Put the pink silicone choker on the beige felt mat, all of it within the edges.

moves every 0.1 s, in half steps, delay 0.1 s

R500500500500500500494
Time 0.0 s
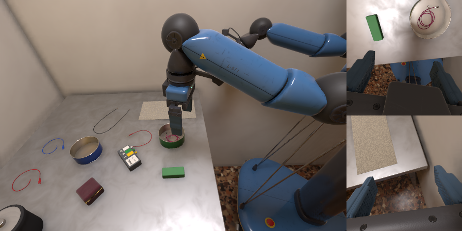C541 R538585420433574508512501599094e654553396 L499580334500600500532500595094e571547309

R494502490500496500500 L498500490500498504500
R483504474500492500484 L495498474502494510500
R469508455500488500500 L491498454502488516500
R455510437500482500476 L489500436502484522500
R448512425500478500500 L488500424501482526500
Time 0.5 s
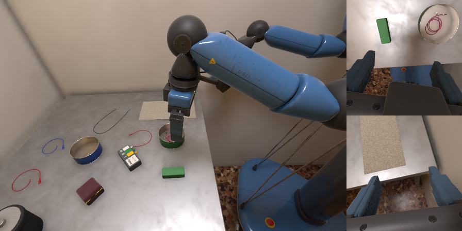C541 R532587411433574501503500600066e650554398 L498580324488599501524502597094e577549305

R446514421500478500488 L486498420503480526500
R446514419500480500500 L484498420503480528500
R446514417500480500489 L486498422501480528500
R446514417500478500500 L486498420501480528500
R446514419500478500488 L486496420501480528500
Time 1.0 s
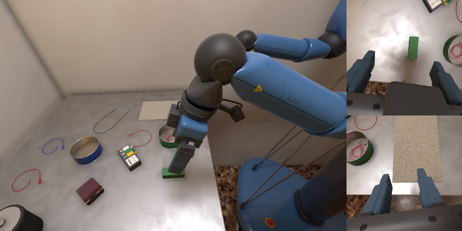C541 R518591390434574490485500599043e638554399 L494579304465594500507503600094e588553299

R446514421498478502500 L486496422501480528500
R448514421498476502490 L488498426501480526500
R450512423500478500500 L491498440502484520500
R451512427500480500496 L493498460502490514500
R461510443500484500500 L494498478500494510500
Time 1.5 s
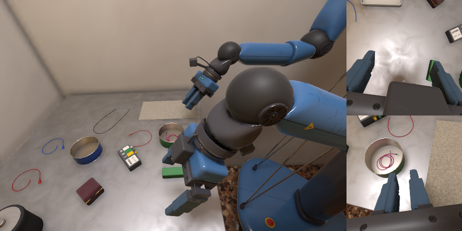C541 R503595368437574476465500594017e621552396 L490579285445583494489500599094e598554297

R475506461500488500500
R486502480
R496500492
hold
hold
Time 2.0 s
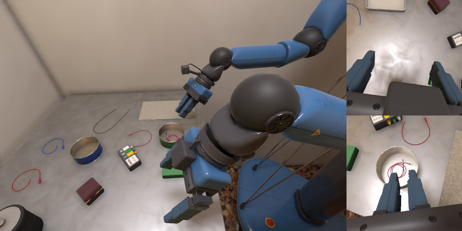C541 R498596360439574472458500591017e612549393 L490579283443582493487500599094e599554297

R498500500500500498500
R488506494502500494500
R476514488506500488500
R462522479508500478500
R455526475511502474500
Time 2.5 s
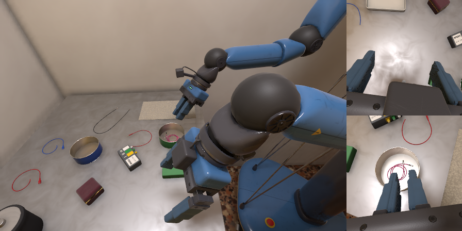C541 R493599358446580475458500591017e602545391 L490579283443582493487500599094e599554297

R461534475510502478500
R472542481508500482500 L500500498
R486544494504500490500
R498542500
R504542500
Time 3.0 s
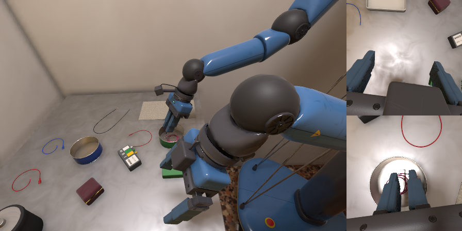C541 R486611354458588480459501591017e584533385 L490579283443582493487500599094e599554297

R502538500
R502530500
R500518500
hold
hold
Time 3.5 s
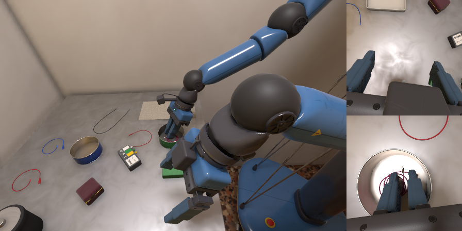C541 R486617354457588480459500591017e580529384 L490579283443582493487500599094e599554297

hold
hold
hold
hold
hold
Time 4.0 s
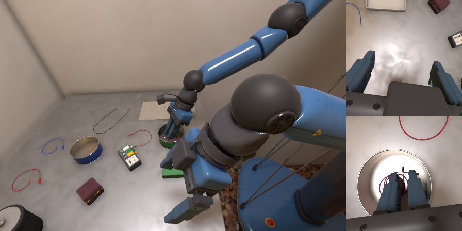C541 R486617354457588480459500591017e581530384 L490579283443582493487500599094e599554297

hold
hold
hold
hold
hold
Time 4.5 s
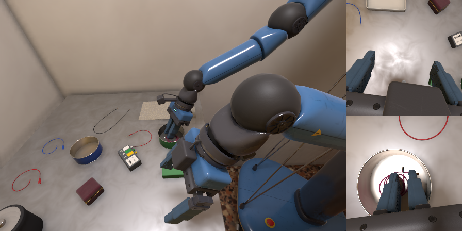C541 R486617354457588480459500591017e581530384 L490579283443582493487500599094e599554297

hold
hold
hold
hold
hold
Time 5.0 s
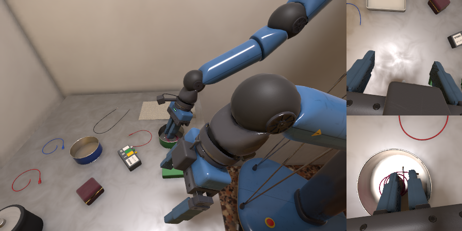C541 R486617354457588480459500591017e581530384 L490579283443582493487500599094e599554297

hold
hold
hold
hold
hold
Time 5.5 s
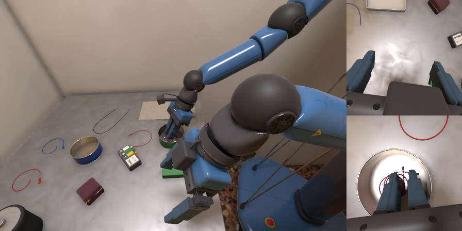C541 R486617354457588480459500591017e581530384 L490579283443582493487500599094e599554297

hold
hold
hold
hold
hold
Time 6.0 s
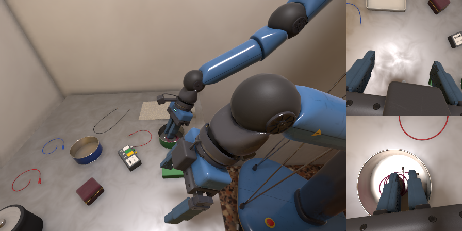C541 R486617354457588480459500591017e581530384 L490579283443582493487500599094e599554297

hold
hold
hold
hold
hold
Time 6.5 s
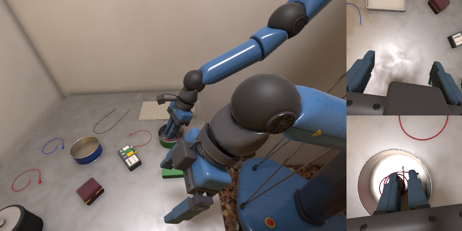C541 R486617354457588480459500591017e581530384 L490579283443582493487500599094e599554297

hold
R502502500500500500495
hold
hold
hold
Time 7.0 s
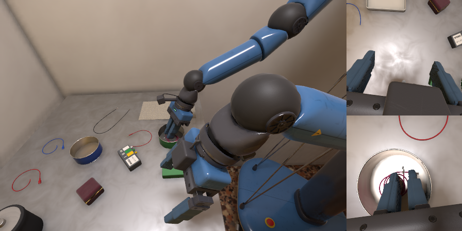C541 R486617354457588480459500591012e581530384 L490579283443582493487500599094e599554297

R502502500500500498497
hold
R502502500500500500497
hold
R500502500500500500497
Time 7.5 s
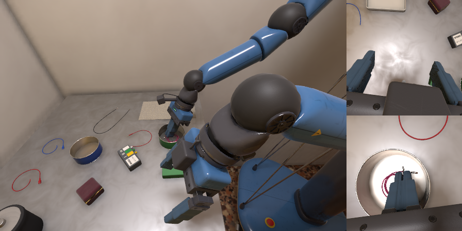C541 R486617354457588480459500591001e581530384 L490579283443582493487500599094e599554297

hold
R500500500
R500482500
R500460500
R500442500
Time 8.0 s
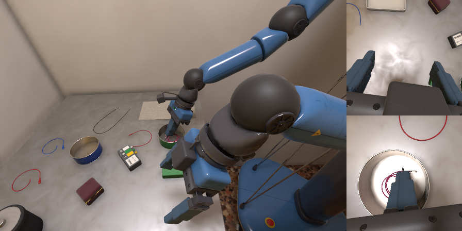C541 R486615354457588480459500591000e582531384 L490579283443582493487500599094e599554297

R500434500
R500424502498500504500
R500418506496500510500
R500410510492500516500
R500404514490500520500
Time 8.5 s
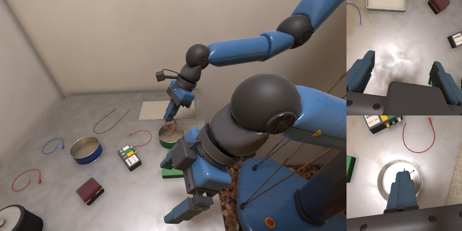C541 R486594355452585478459500591000e591538387 L490579283443582493487500599094e599554297

R500404516490500522500
R500412514490500522500
R498432510494500518500
R498458506496500512500
R498478504
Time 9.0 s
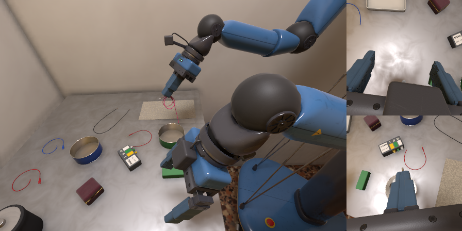C541 R486572358438573472459500591000e599544391 L490579283443582493487500599094e599554297

R500494502
hold
hold
hold
hold
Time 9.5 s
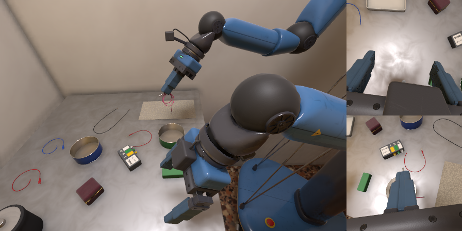C541 R486570359437572471459500591000e600544391 L490579283443582493487500599094e599554297

hold
hold
hold
hold
hold
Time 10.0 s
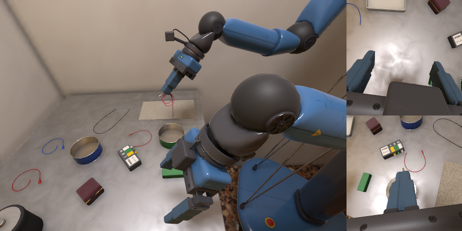C541 R486570359437572471459500591000e600544391 L490579283443582493487500599094e599554297

hold
hold
hold
hold
hold
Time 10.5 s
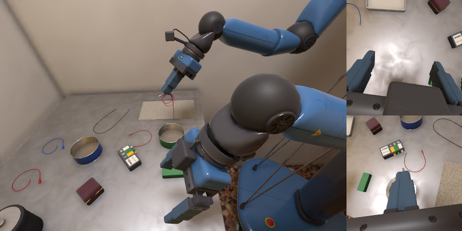C541 R486570359437572471459500591000e600544391 L490579283443582493487500599094e599554297

hold
hold
hold
hold
hold
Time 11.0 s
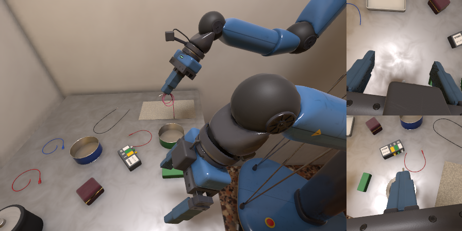C541 R486570359437572471459500591000e600544391 L490579283443582493487500599094e599554297

hold
hold
hold
hold
R496500506500502500500
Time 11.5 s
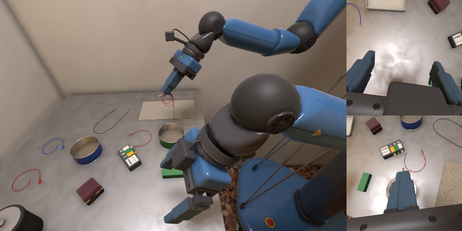C541 R486570359437572471459500591000e600544391 L490579283443582493487500599094e599554297

R492500516500504500500
R485502530500506500500
R477506542500508500500
R469510555500512502500
R467514563500516502500
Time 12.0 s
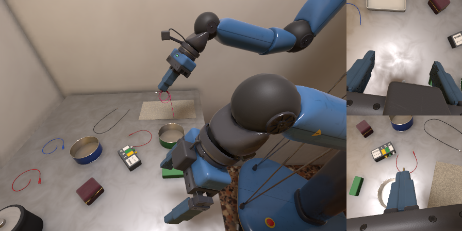C541 R482571366435572475464500593000e598543393 L490579283443582493487500599094e599554297

R467524565500516500500
R469532561500514500500
R475540551500512500500
R485546542500510500500
R497552532
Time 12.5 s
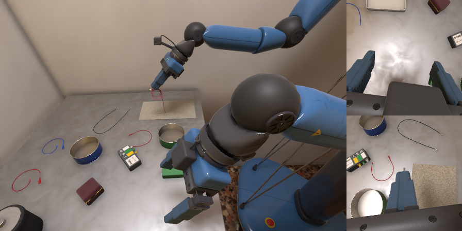C541 R474580382433572483477500597000e593541397 L490579283443582493487500599094e599554297

R505554526500504502500
R514556522
R518556522
R518556522
R516554522
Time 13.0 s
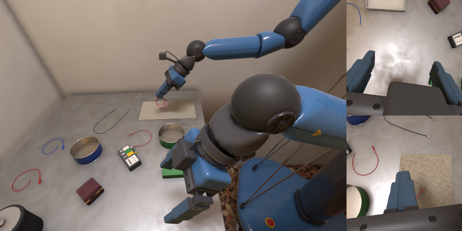C541 R476596390432571485479500598000e595542399 L490579283443582493487500599094e599554297

R514550524
R511546526
R508540524
R506536524
R501530526
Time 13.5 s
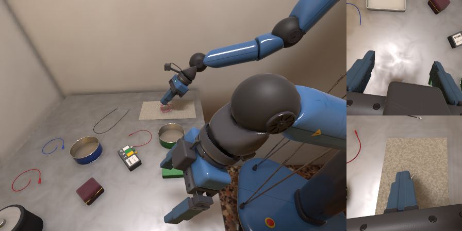C541 R479609396431571485479500598000e596542401 L490579283443582493487500599094e599554297

R499526526
R497524526
R500524522
R500518512
R502514504
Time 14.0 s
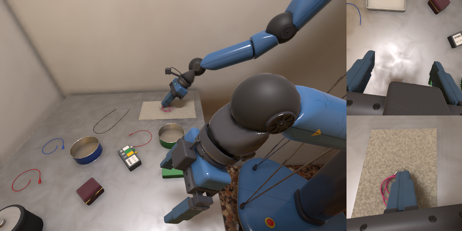C541 R479617403431571485479501598000e591539405 L490579283443582493487500599094e599554297

hold
R500502498
R500500500
hold
hold
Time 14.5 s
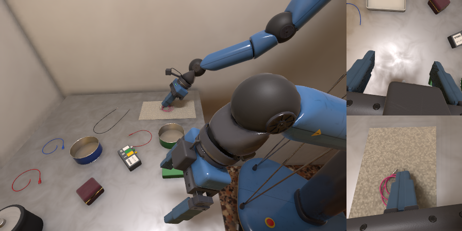C541 R479617403432571485479500598000e591539405 L490579283443582493487500599094e599554297

hold
hold
hold
hold
hold
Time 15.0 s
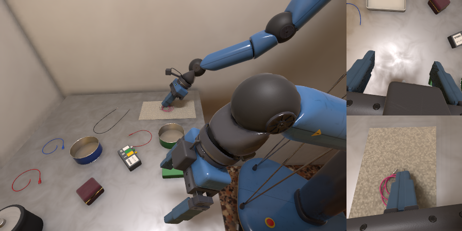C541 R479617403432571485479500598000e591539405 L490579283443582493487500599094e599554297

hold
hold
hold
hold
hold
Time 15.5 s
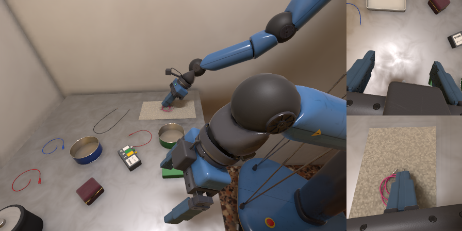C541 R479617403432571485479500598000e591539405 L490579283443582493487500599094e599554297

hold
hold
hold
hold
hold
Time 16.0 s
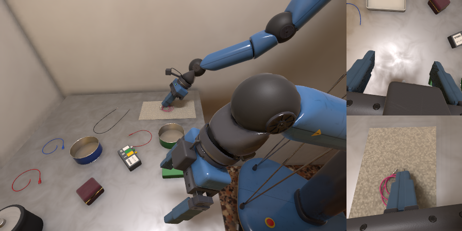C541 R479617403432571485479500598000e591539405 L490579283443582493487500599094e599554297

hold
hold
hold
hold
hold
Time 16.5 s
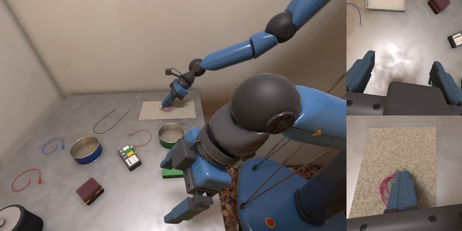C541 R479617403432571485479500598000e591539405 L490579283443582493487500599094e599554297

hold
hold
hold
hold
hold
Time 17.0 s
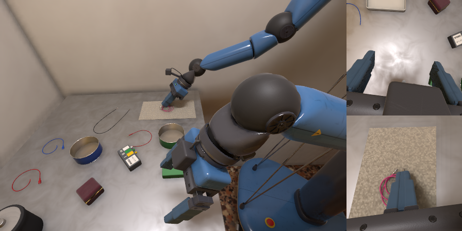C541 R479617403432571485479500598000e591539405 L490579283443582493487500599094e599554297

R500500500500500500526
hold
hold
hold
hold
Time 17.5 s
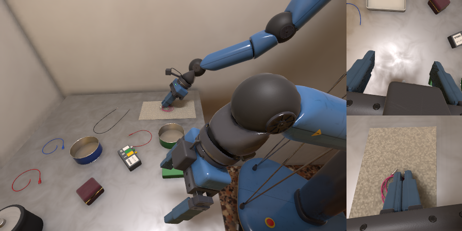C541 R479617403432571485479500598012e591539405 L490579283443582493487500599094e599554297

hold
R500496502
R500476502
R500458500
R502454500
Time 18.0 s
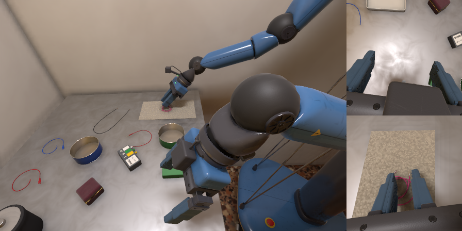C541 R479613403432571485479500598026e592540404 L490579283443582493487500599094e599554297

R500462500
R500480500
hold
hold
R510484502500500500508
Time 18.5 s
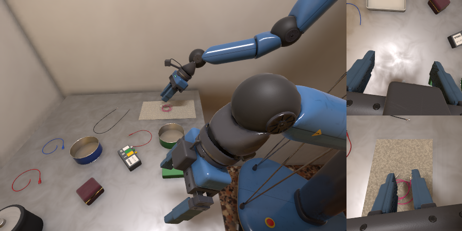C541 R479607403432571485479500598026e596542404 L490579283443582493487500599094e599554297

R522468504500500500524
R536454507
R544440509500500500537
R546438509
R542444509500500500514
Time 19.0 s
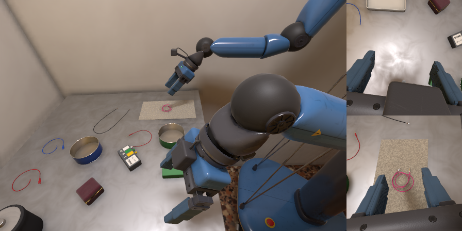C541 R488595405432571485479500598063e606547404 L490579283443582493487500599094e599554297

R530458507
R518472504
R508486502
hold
hold
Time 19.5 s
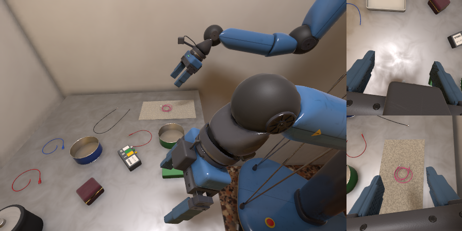C541 R494587406432571485479500598070e613550404 L490579283443582493487500599094e599554297

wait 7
R502500500
hold
hold
hold
hold
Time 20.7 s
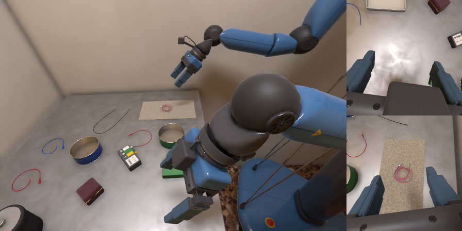C541 R494587406432571485479500598070e613550404 L490579283443582493487500599094e599554297

done
